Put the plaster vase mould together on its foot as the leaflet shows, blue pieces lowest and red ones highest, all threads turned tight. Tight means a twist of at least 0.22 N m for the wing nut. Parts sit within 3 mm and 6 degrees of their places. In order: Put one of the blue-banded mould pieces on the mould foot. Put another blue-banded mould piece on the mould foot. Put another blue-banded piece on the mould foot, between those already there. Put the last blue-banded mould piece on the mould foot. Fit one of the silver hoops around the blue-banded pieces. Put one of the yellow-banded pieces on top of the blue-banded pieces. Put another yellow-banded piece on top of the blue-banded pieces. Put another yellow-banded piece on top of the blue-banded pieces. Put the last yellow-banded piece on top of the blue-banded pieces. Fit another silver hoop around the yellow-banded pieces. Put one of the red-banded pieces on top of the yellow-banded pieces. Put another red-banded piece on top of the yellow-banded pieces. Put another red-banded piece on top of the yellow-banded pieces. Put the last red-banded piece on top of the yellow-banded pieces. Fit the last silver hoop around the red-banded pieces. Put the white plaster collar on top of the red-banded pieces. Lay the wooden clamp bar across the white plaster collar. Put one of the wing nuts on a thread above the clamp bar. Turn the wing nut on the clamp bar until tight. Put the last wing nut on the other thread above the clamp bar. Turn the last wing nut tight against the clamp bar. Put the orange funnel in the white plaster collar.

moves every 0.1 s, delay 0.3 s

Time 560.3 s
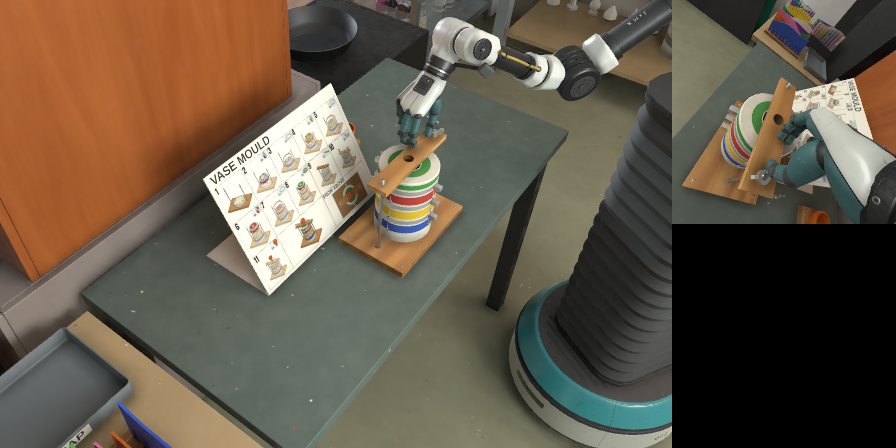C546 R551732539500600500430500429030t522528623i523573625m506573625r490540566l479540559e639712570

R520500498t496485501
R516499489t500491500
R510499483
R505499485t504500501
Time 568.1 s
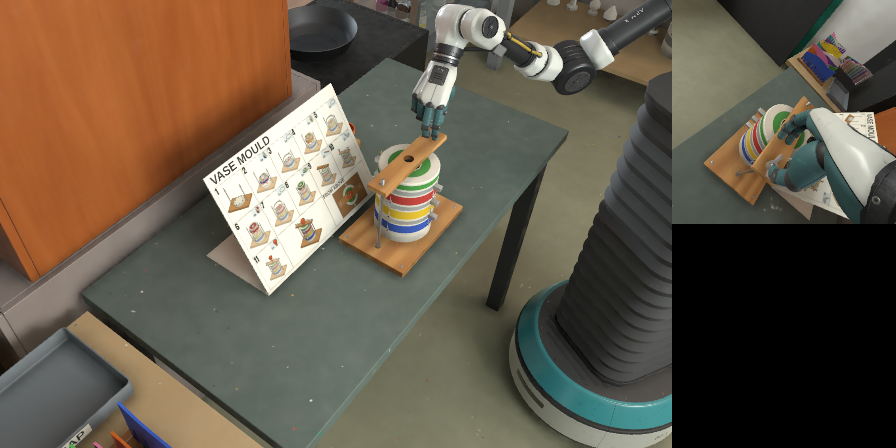C546 R559726539500600501461500408042t515518624i524576625m506575625r490540567l479539560e638711573

R502498505500466500500
R502498505500466500500
R502500504500471500500
R502504502500483500500
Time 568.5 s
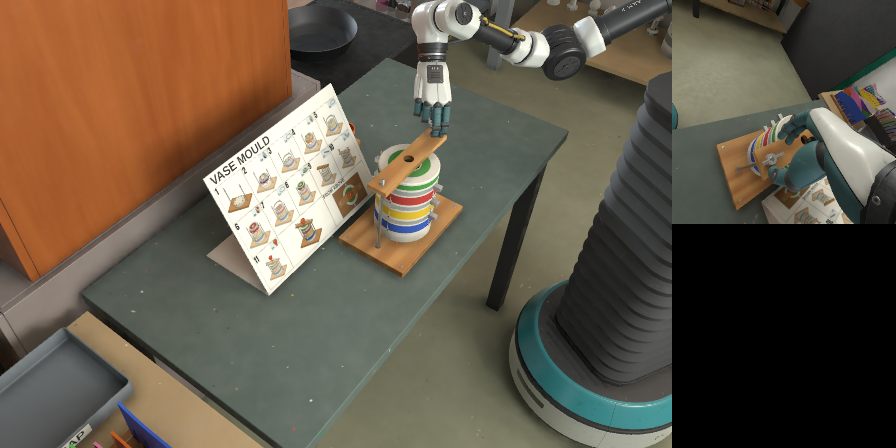C546 R559726542500600500514500401042t515518624i524576625m506575625r490540567l479539560e628698573

R502508500
R502510500
R502509500
R502507500
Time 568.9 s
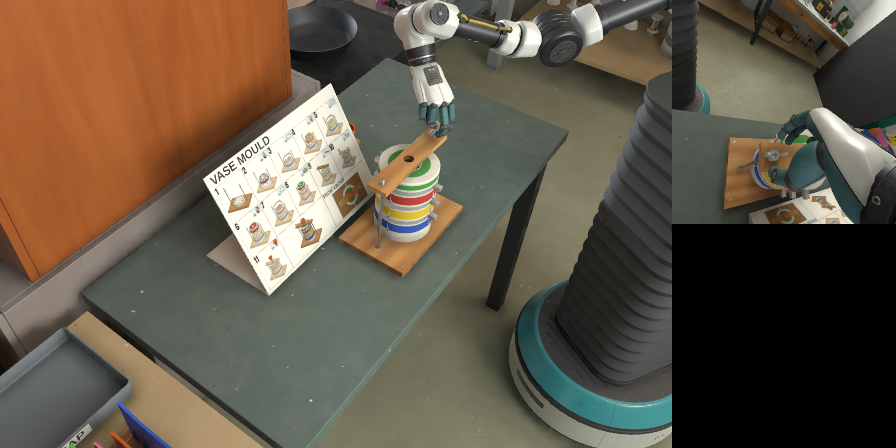C546 R559729543500600500540500408042t515518624i524576625m506575625r490540567l479539560e624690569

R502504499t500504500i500495500m500495500
R502501499
R502499499t500504500i500495500m500495500
Rt500504500i500495500m500495500
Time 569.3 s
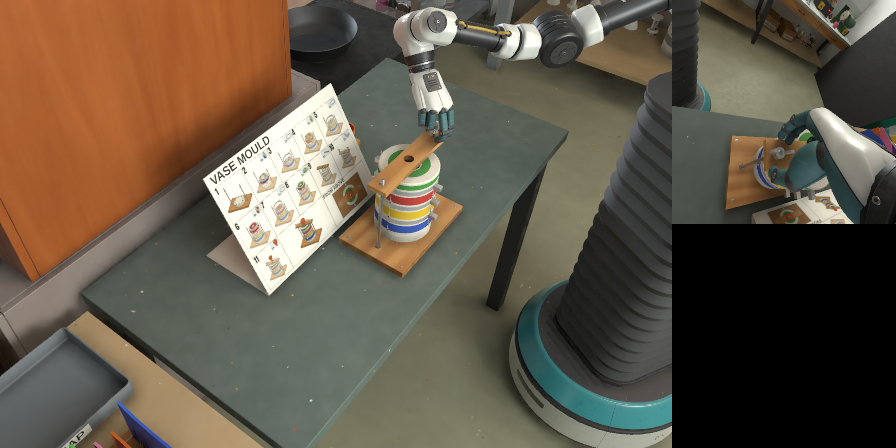C546 R559732543500600500540500408041t515519624i524575625m506574625r490540567l479539560e624691569

Ri500495500m500495500
Rt500503500i500499500m500495500
Rt500504500m500495500
Rm500495500
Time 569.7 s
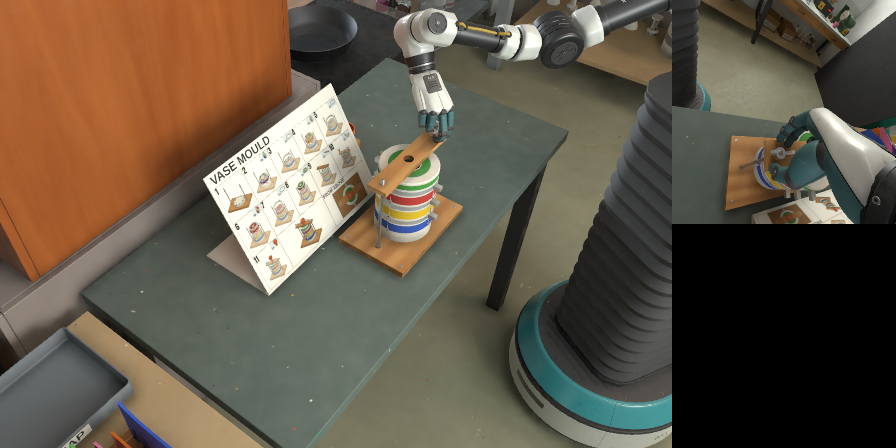C546 R559732543500600500540500408031t515523624i524569626m506568625r490540567l479539560e624691569

Rt500504500m500495500
Rt500504500m500495500
Rt500505500m500500501
Rt500505500m500501500
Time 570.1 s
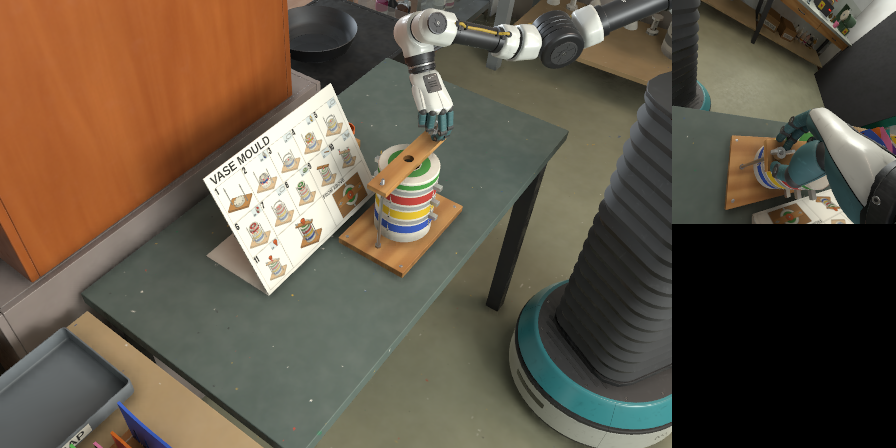C546 R559732543500600500540500408026t515525624i524570626m506562625r490540567l479539560e624691569

Rt500504500
Rt500504500
Rt500505500
Rt500505500
Rt500506500
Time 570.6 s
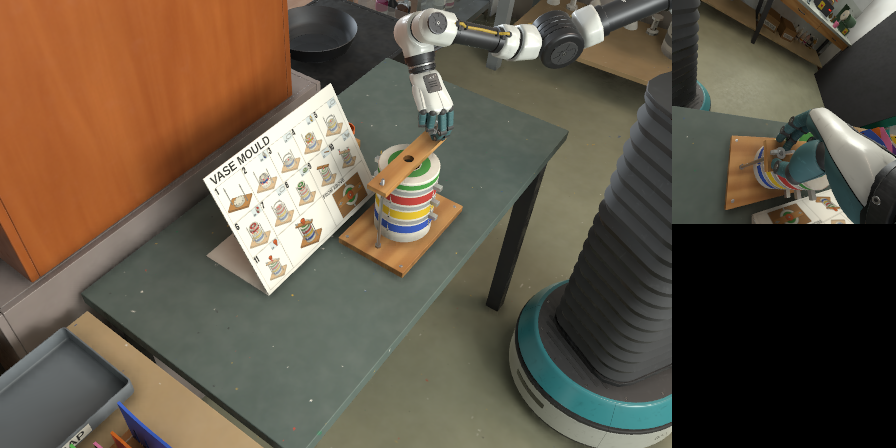C546 R559732543500600500540500408021t515530625i524570626m506562625r490540567l479539560e624691569

Rt500503499i500497499m500498499
Rt501516494i499491498m499492497r500500498l500500498
Rt503528488i498486496m499486494r500500497
R502500498499504500500t504533484i498485495m499483492r500500497l500500497
R502499498499513500500r500500497
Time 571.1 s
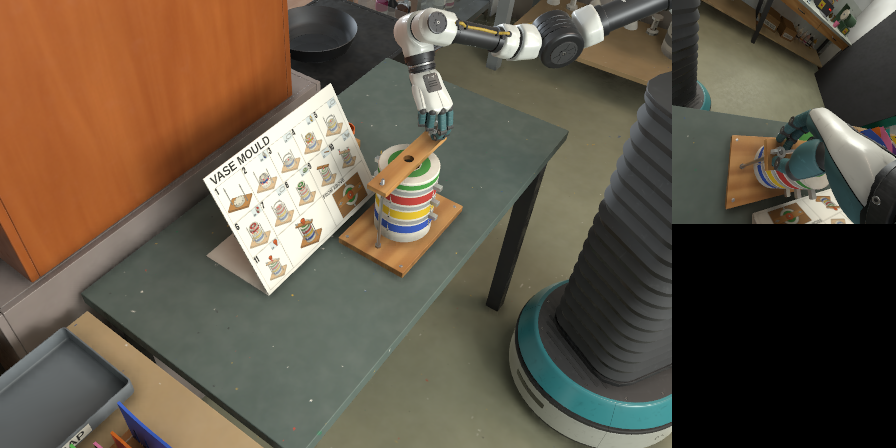C546 R559732543500600501539501408017t516533625i524568625m506562625r490540567l479539560e624690569

R503499498500523500500t502531485m499484492r500500497l501500498
R503499498500532500500r500500497l501500498
R502499497500538500500r500500497l501500498
R502499497499543500500r500500497l500500498
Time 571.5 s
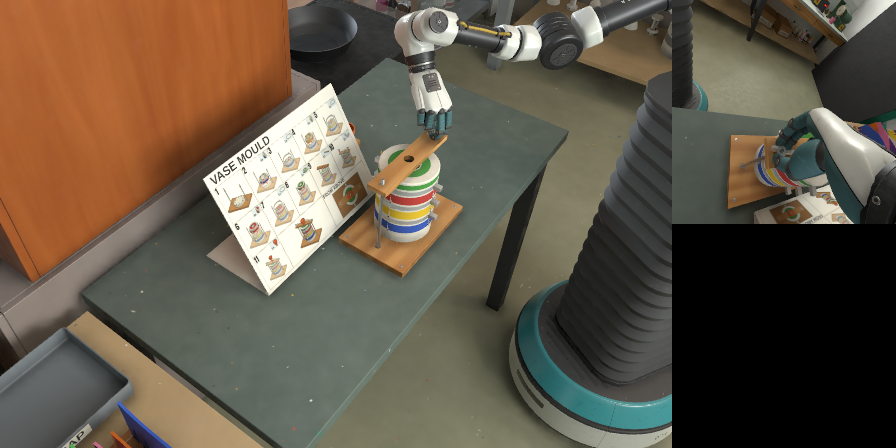C546 R559732543500600500533500406008t517537623i523560623m506560625r490540563l479540557e626693571

R502499497499545501500
R501499497499546501500t501530485r500501497l500500498
R501499497500546501500
R500499497500546500500
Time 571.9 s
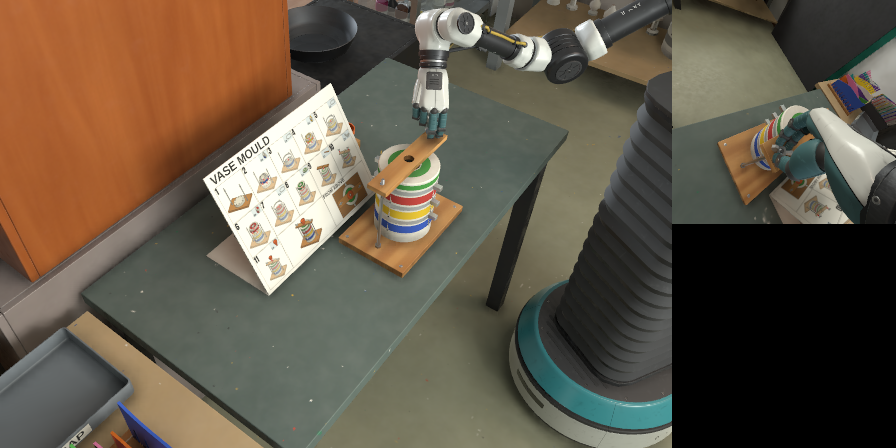C546 R559732543500600500477500403008t517538624i523560623m505560625r490540560l479540554e637711578

R500499498500546500500t501530485r499501499l500501499
R500499498500544501500
R500498498500541501500
R499498499500538501500m500483492r500502499l500501499
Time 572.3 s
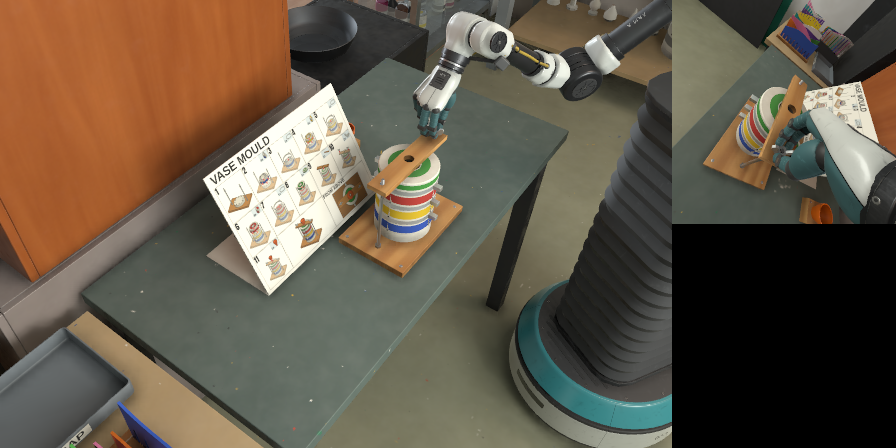C546 R560732543501600500425501434008t516537624i523560623m505560625r490541557l479540552e647720572

R499499500500534501500
R499499501500529501500
R500499501501522500500
R500499502501513500500t509531485i499494498m498480490
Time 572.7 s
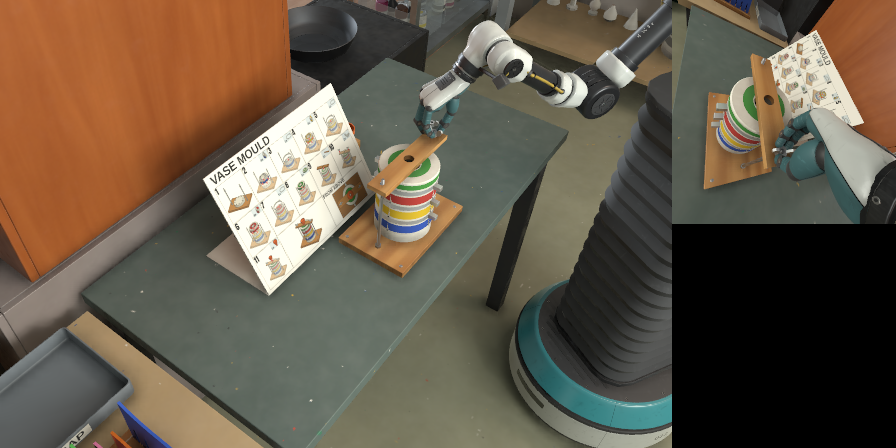C546 R560732542500600500402500483008t512537623i523559623m506561625r490542556l478541551e652722560

hold
hold
Rt511531485i499496499
hold
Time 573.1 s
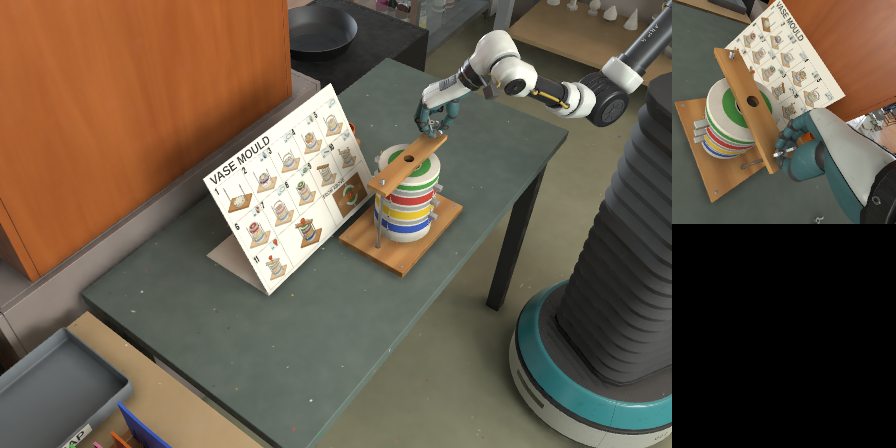C546 R560732542500600500400500506008t509537623i523557622m506562625r490543556l478542551e653721556

hold
hold
R500498504501509500500
R500498504501517500500
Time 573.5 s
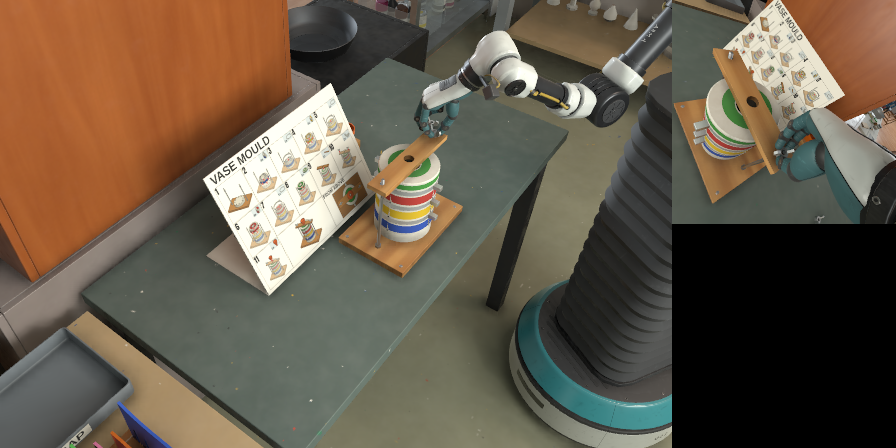C546 R560732542500600500400500506008t511537623i522557623m503562625r490543556l478542551e653721556

R500499504500521500500t511532484
R501498504500520500500
R501498504501513500500
R501499504501507500500
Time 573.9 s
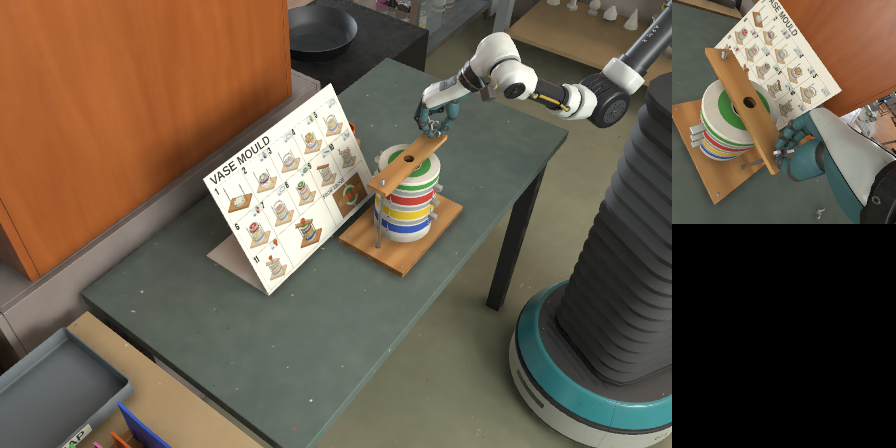C546 R560732542500600500401500516008t511536623i522556623m503562625r490543556l478542551e653720554

hold
Rt513532484m502480490
hold
Rt507517494i500498499m501490496
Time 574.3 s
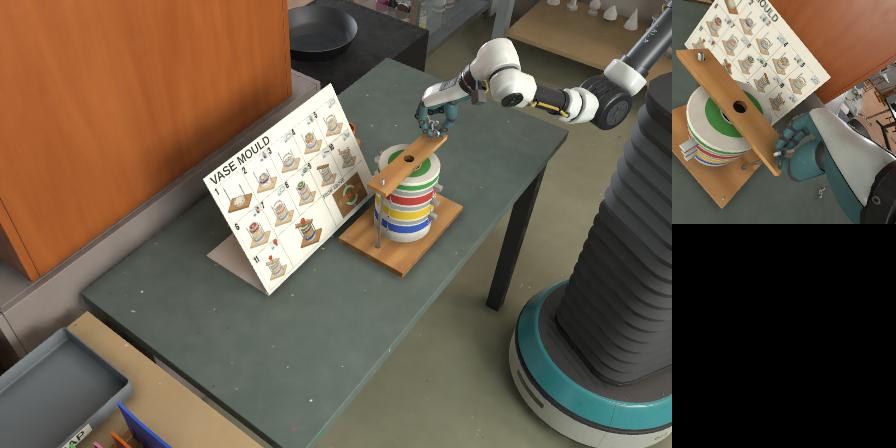C546 R559732541499600499405500532008t510536623i522556622m503562625r490543556l478542551e653719551

Rt499500500i500499500m499500500
Rt499498500i500502500m499502500
Rt500496500i500504500m499504500
Rt502489500i500511501m499508500r500499502l500499501
Rt504488500i500515502m501509500r500498504l500499504
Rt505489500i501513502m501508500r500499503l500499503
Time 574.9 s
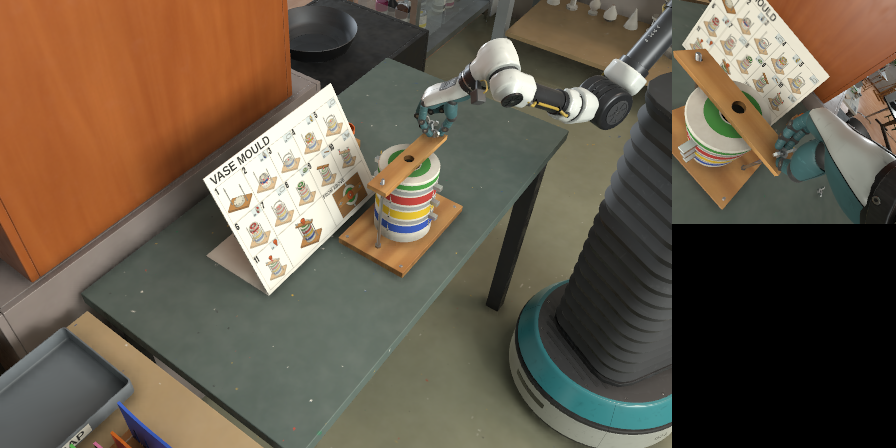C546 R559732542499600499405500533011t510534624i523556623m504564625r490543556l478542551e653719551

R502499499t505492500i501503501m503505500r500499506l501499505
Ri501498501m502497500
Rt501501501i500496501r500499505l500500503
Rt499504501m501495500r500500502l500500502
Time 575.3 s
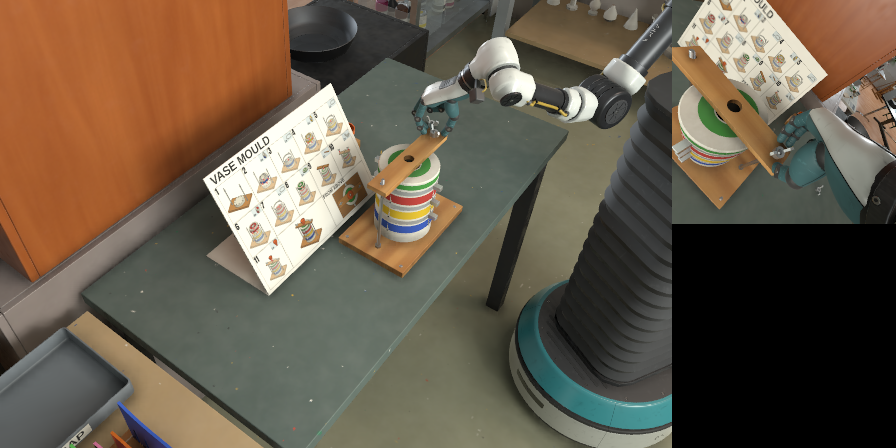C546 R559732543500600500406500534034t513523624i523571624m504573625r490541559l478540554e653719551

Rr500500502
Rt499503500
R502498499l501500501
R502495499
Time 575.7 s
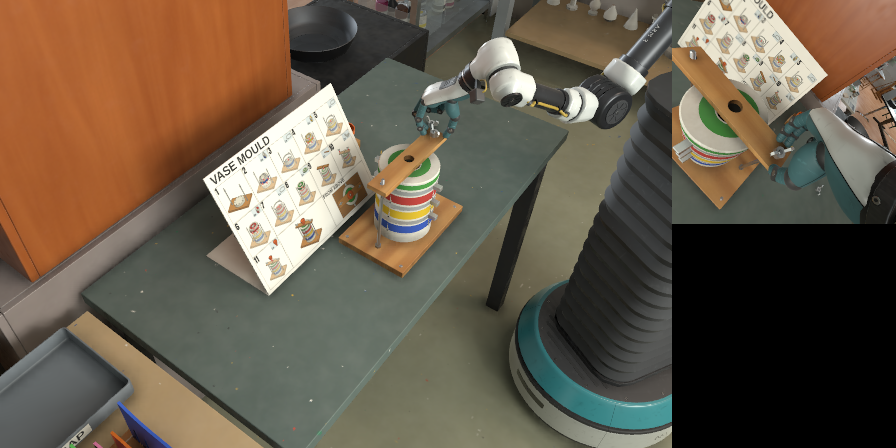C546 R559732543499600500406499534033t516522625i524570626m506570625r490540565l478540558e653719551

R501492499
R501488500l500499501
R501487500i500501500
R501487500
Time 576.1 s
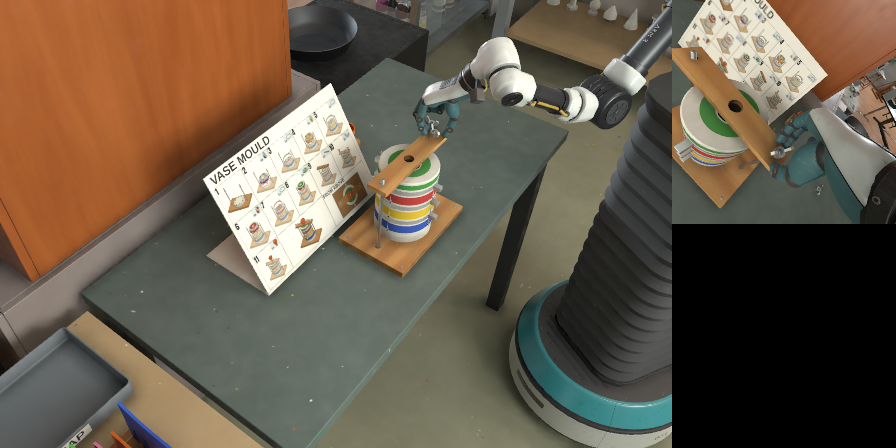C546 R559731543500600500406500534030t515524624i523568626m507569625r490540566l479540559e652719551

R501489499500498500500
R502492499500490500500
R502497500500482500500
R502503500500485500500
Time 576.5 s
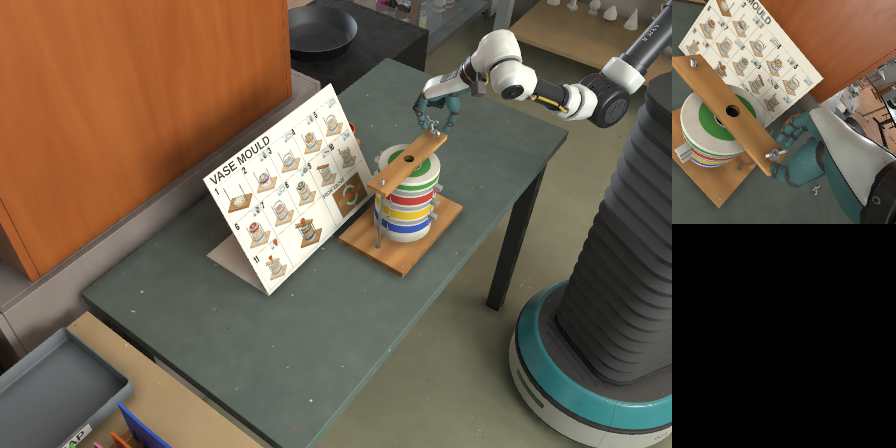C546 R559727543500600500406500533030t515524624i523569626m507569625r490540566l479539560e651717550

R501508500500493500500
R501510499
R502510499
R502508499
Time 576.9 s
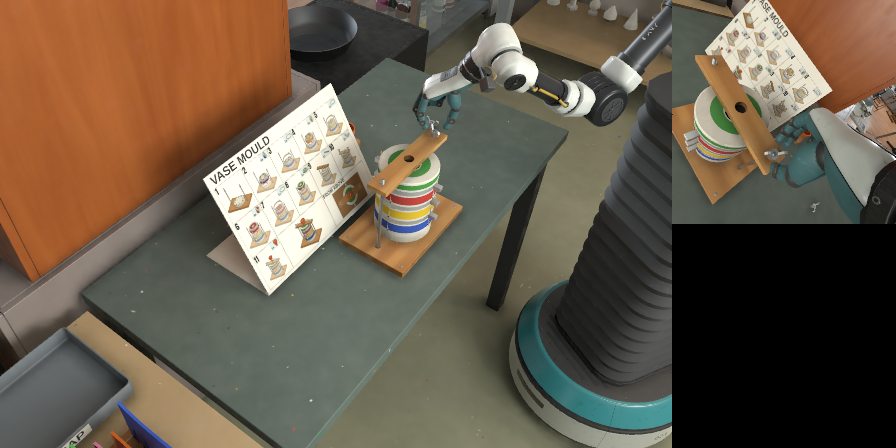C546 R559728543500600500401500516030t515524624i524569626m507569625r490540566l479539560e651719554

R501505499t500505500i500494500m500495500
R501502500
Rt500505500i500494500m500495500
Rt500505500i500493499m500495500
